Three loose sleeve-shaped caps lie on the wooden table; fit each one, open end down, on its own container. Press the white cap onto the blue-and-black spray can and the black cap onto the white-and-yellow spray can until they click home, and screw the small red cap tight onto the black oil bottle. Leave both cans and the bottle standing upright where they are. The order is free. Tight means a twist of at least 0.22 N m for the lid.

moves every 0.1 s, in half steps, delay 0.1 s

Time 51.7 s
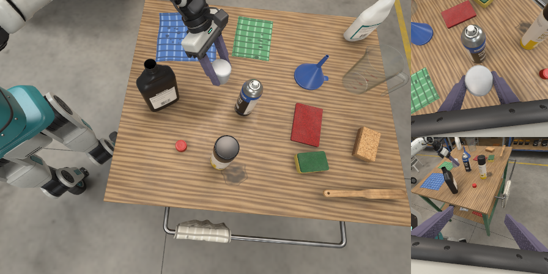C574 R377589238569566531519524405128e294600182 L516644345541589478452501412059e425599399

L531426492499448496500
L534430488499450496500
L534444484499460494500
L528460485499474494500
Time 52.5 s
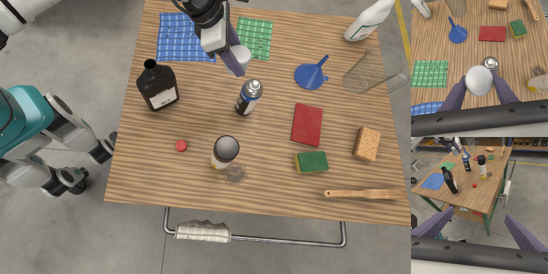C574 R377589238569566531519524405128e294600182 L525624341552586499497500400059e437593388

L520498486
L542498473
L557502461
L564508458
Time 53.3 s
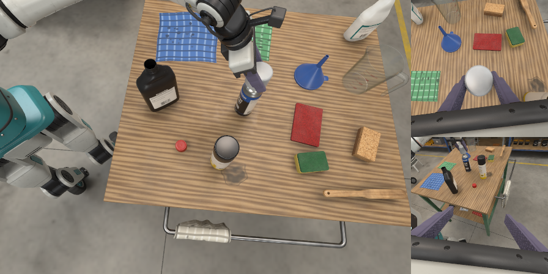C574 R377589238569566531519524405128e294600182 L540629331551586499496500400060e446588375

L500536500
L500534502
L498528502
L498522502
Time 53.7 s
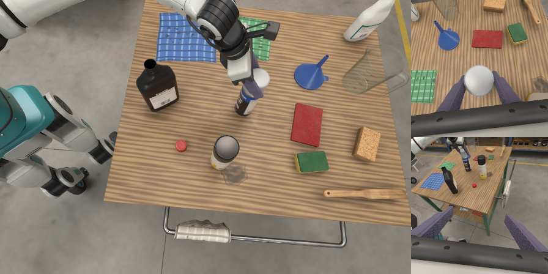C574 R377589238569566531519524405128e294600182 L540637331552586498496500400063e446590377

L498520504
L497526506
L497528506
hold
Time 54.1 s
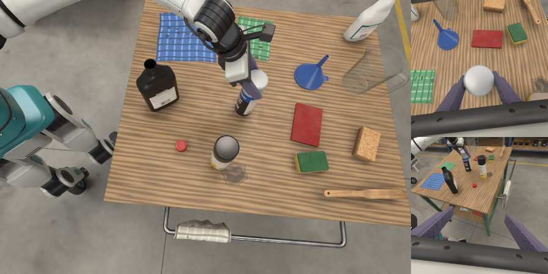C574 R376589238569566531519524405128e294600182 L540638331553585498496499400064e445590378

hold
L500516504501500504536
L498506502
L500504502
hold
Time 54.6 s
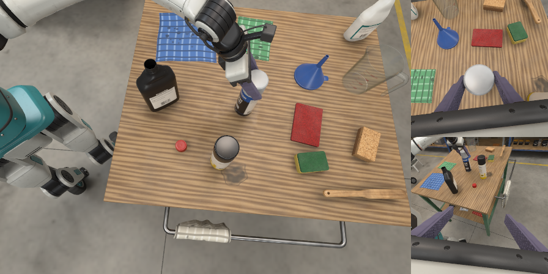C574 R377590238569566531519524405128e294600182 L540638332552586498497500400079e445590378

hold
hold
L500498500
hold
hold
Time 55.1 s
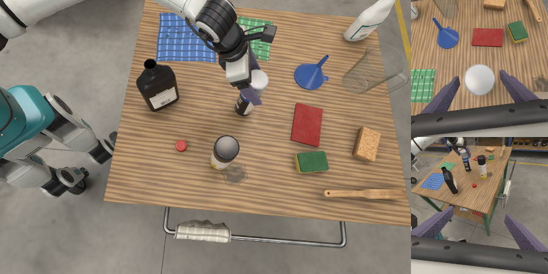C574 R377589238569566531519524405128e294600182 L540638332552586498496500400100e445590378

hold
hold
L478508497
L452514494500498502500
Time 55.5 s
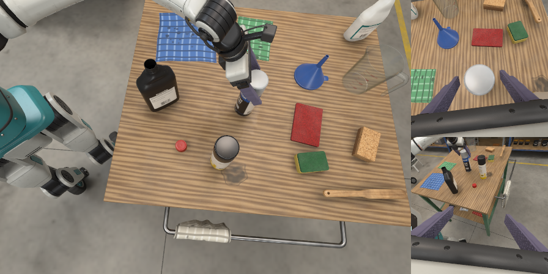C574 R377589238569566531519524405128e294600182 L539638331552586498496500400100e445590378

L425522485497492510500
L409530471492484519500
L404534460489478525500
L405534450488474529472
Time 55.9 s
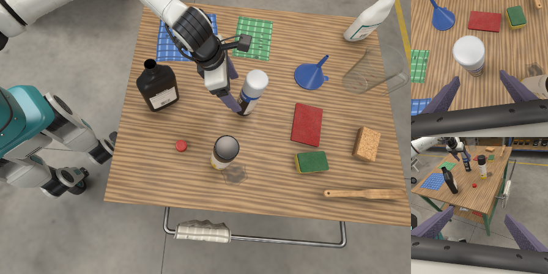C574 R377589238568566531519524405128e294600182 L522643327544590499505496400100e442591383

L406536442490470531500
L407534436492468533500
L412534433494468533500
Re502500500 L414534431494468532500e526490455
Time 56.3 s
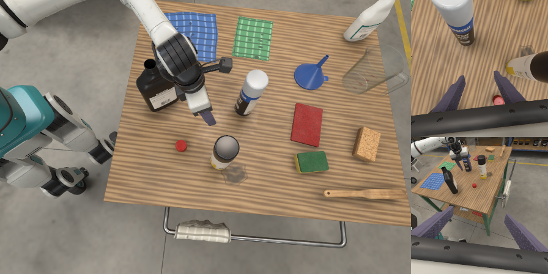C574 R377589238568566531519524405128e294600182 L502651314523597500529493405072e445591378

L420532430497472528500
L428528429497476524500
L443524442500482520500
L463516457499488512500
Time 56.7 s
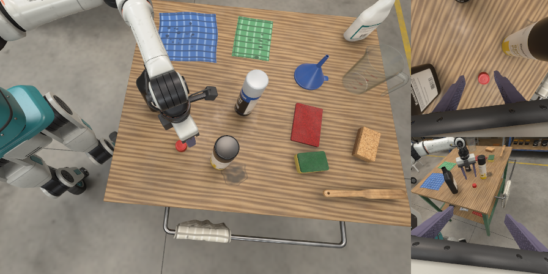C574 R377589238569566531519524405128e294600182 L485658299504600501548499413072e450590368

L481508477499494506500
hold
L500500500
hold
L502504500
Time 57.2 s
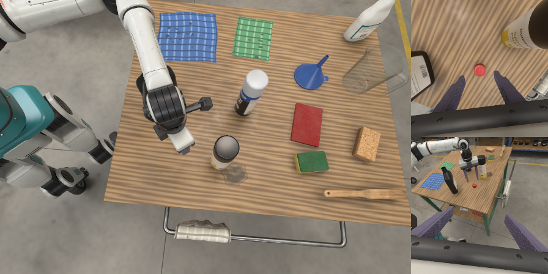C574 R377589238569566531519524405128e294600182 L481659295500600501552501415072e452590363

L502522500498500500500
L502542500
L502560500
L500566498500500500480
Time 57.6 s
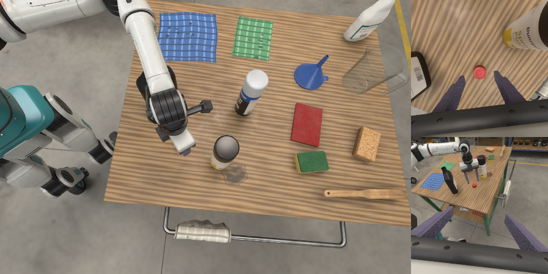C574 R377589238569566531519524405128e294600182 L482666295500600500552500415072e452591364

L500558500
L500540500
L500520500498500498500
hold
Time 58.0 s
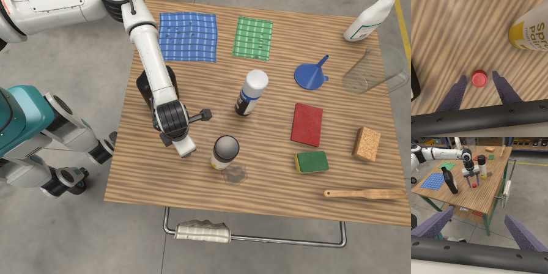C574 R377589238569566531519524405128e294600182 L482677295500600500552500415054e452594362

hold
L500500500500500500478
hold
hold
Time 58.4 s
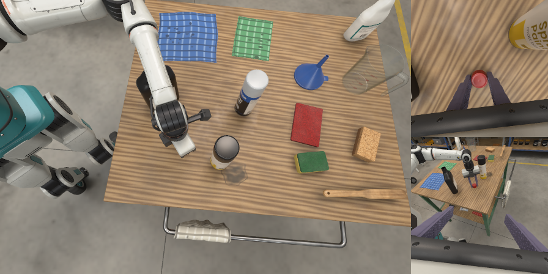C574 R377589238569566531519524405128e294600182 L482677295500600499552499415039e452594363

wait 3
L498478502
L493454507500498500500
L484434518499492496500
L476420527497486492500
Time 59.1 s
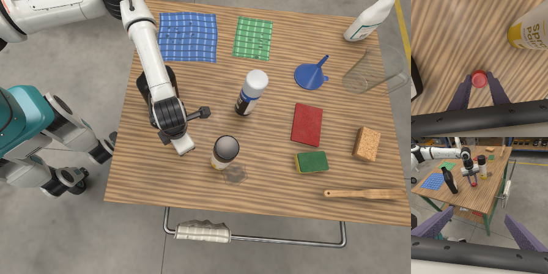C574 R377589238568566531519524405128e294600182 L481672295501600499553499415039e452593364

L474416533494480487500
L471420535492478483500
L474426533491476479500
L478430532491476479500
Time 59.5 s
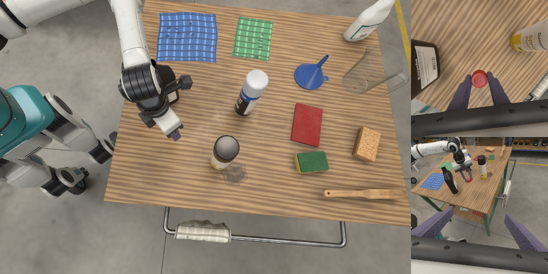C574 R377589238568566531519524405128e294600182 L475654302512599495563489423039e445591377

L478430530489476478500
L478426530488476480500e471510539
L475422535490474485500e476512529
L473420539491474491500e486508518
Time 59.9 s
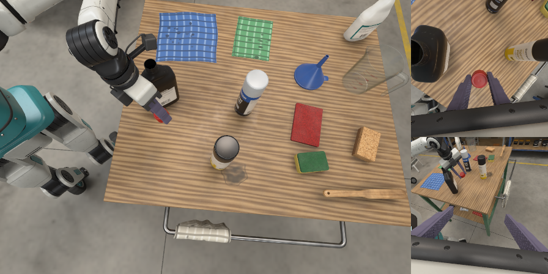C574 R377589238568566531519524405128e294600182 L470638309530595490572470438039e438592388

L471428539498476504500
L473442537502480516500
L483464524504486519500
L490482513504494515500
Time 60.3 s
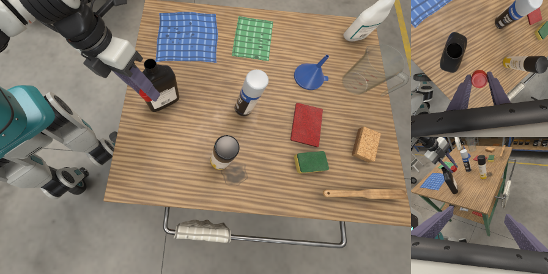C574 R377589238569566531519524405128e294601182 L464623317531595492583469453039e436593390

L495490509502496512500
L495492509503496510500
L495492509503498508500e502492496
L495492507503498508500e500488498
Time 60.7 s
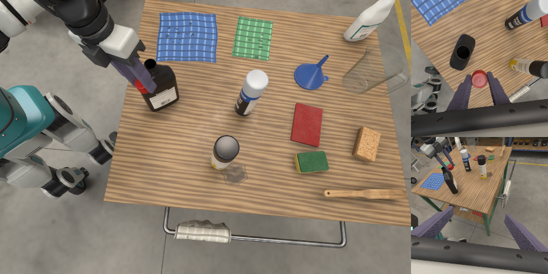C574 R377589238569566531519524405128e294601182 L463620320522598495587478456039e438592388

L495494509503496510500e500492498
L495496511501496510500
L494494513501496510500
L495492511503498510500
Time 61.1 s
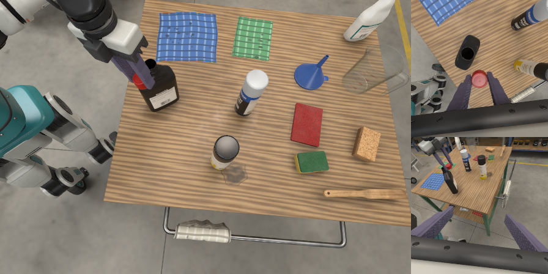C574 R377589238569566531519524405128e294600182 L462618322515599497589485458039e438590388

Re500500498 L495490509503498510500e487462510
L495490511503498510500e484464512
L492490513503496510500e487466508
L492486519503496510500e480460514
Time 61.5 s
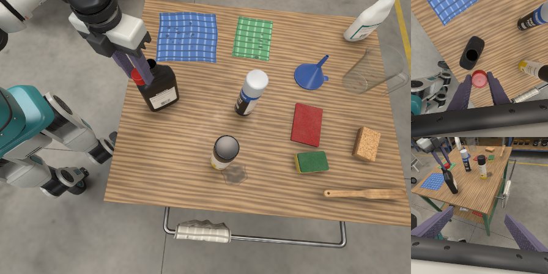C574 R377589238569566531519524405128e294600182 L461617325508600498591492459039e436586389

L492490529501494510500e467456524
L493494527499494508500e465460524
L496496514
L500500504
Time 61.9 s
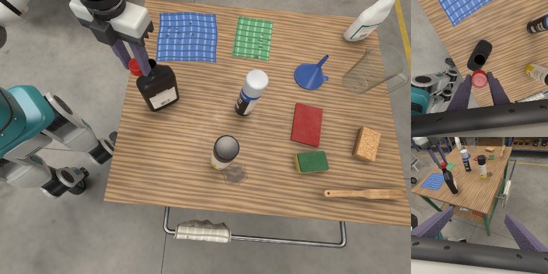C574 R377589238569566531519524405128e294600182 L459615330501600499593499463039e430577393

hold
hold
L512500518e485484508
L526504533502502500500e470470516
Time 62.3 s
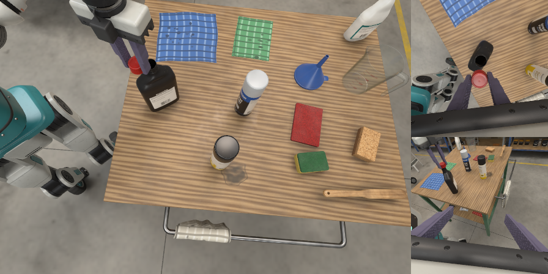C574 R377589238569566531519524405128e294600182 L459615330501600499593499463039e429576394

L526510535e466466516
L521518529e468468512
L514522516e479480509
L505522507
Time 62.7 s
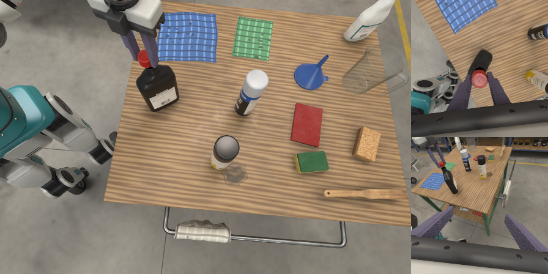C574 R377589238569566531519524405128e294600182 L464617337500600500593500462039e423570397

L500522500
L500520500
hold
L500504500
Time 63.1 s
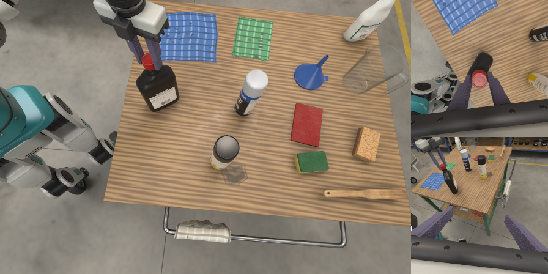C574 R377589238569566531519524405128e294600182 L464622338500600500593500462039e421569398

hold
L500500500
L500500500
L500508500
L500514500
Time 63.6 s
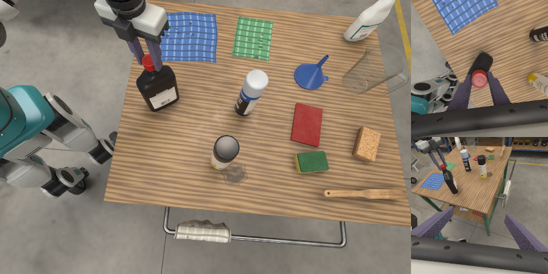C574 R377589238569566531519524405128e294600182 L464623338501600500593500462039e421569398

L502514500
L502512500500504500500
L500508500500524500500
L502506500500548500500
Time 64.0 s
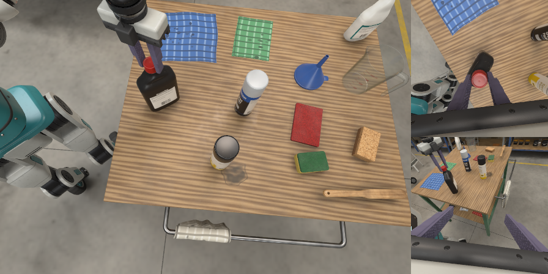C574 R377589238569566531519524405128e294600182 L464625338500600500592500461039e421569398

L502506500500578500500
L502506500500602500500
L502506500500612500500e512528499
L502506498500612500500
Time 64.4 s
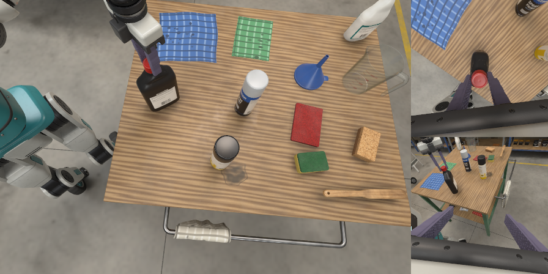C574 R377589238569566531519524405128e294600182 L464625338500600499559499419039e421571399

L502506498500612500500
L502506498500614500500
L502506498500614500500
L500506498500614500500
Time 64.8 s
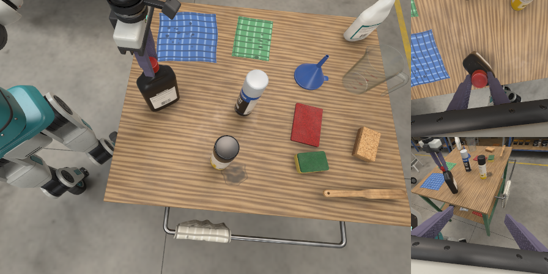C574 R377589238569566531519524405128e294600182 L464625338500600500478500402039e424576398

L500506498500614500500
L500506498500612500500e498498502
L500508498500612500500
L500512498500614500500
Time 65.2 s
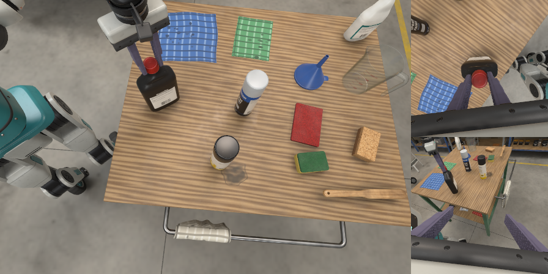C574 R377589238569566531519524405128e294600182 L464625338500600500413500452039e424577398

L500516500500614500500
L500520500500614500500
L502524502500614500500
L502528502500614500500
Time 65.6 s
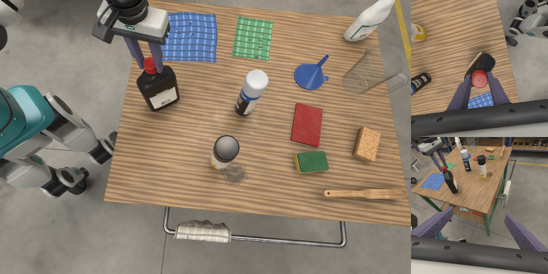C574 R376589238569566531519524405128e294600182 L464626338500600500406500534039e425578398

L502530502500614500500
L501532504502612500500e498512504
L501532504502600502500
L501532504504586502500
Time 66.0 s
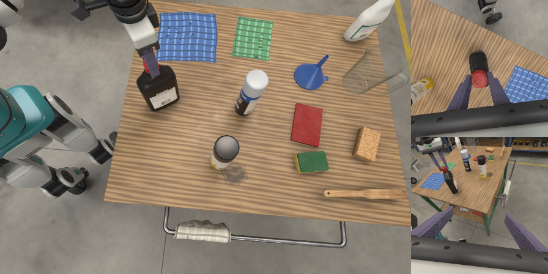C574 R376589238569566531519524405128e294601182 L464626338501600499462501593039e424580399

L501532504504572502500
L501532504504560502500
L501532506504552502500
L501532506504546502500
